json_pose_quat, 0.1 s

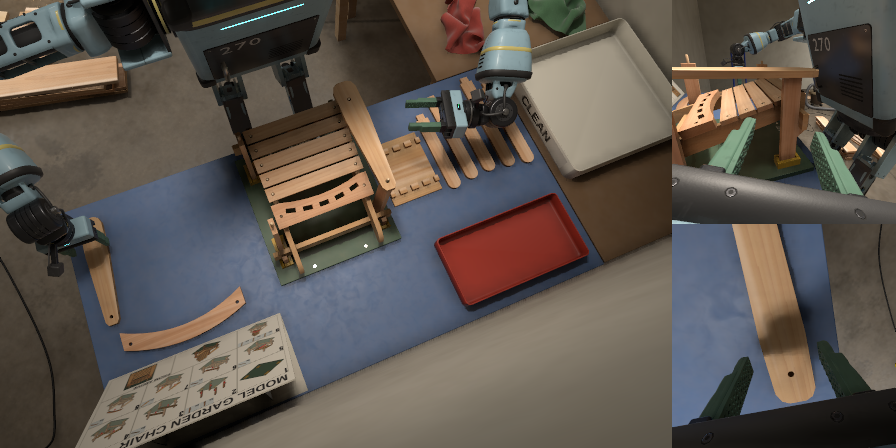R 335 -557 49, 1 0 -100, -2 -100 0, 70. L 352 276 173, -35 -94 -2, -92 34 -19, 60. Base. Camera 782 -126 1112, -25 13 -96, 38 93 3
{"right": {"position": [0.335, -0.557, 0.049], "rotation": [0.002, 1.000, -0.010, 0.003], "gripper": 0.070}, "left": {"position": [0.352, 0.276, 0.173], "rotation": [0.534, 0.351, -0.622, 0.453], "gripper": 0.060}, "base": [0.000, 0.000, 0.000]}

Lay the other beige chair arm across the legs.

{"right": {"position": [0.336, -0.557, 0.046], "rotation": [0.002, 1.000, -0.010, 0.002]}}
